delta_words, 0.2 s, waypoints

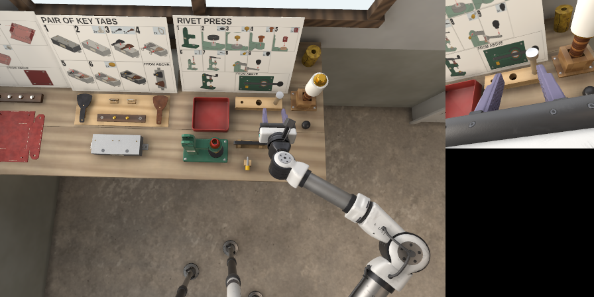R 167 915 291, 2 50 87, 100 1 -2, 53. Camera 1066, -1 98 18, 100 1 0

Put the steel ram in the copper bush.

R right 24 down 12 away 22 tipaway 2
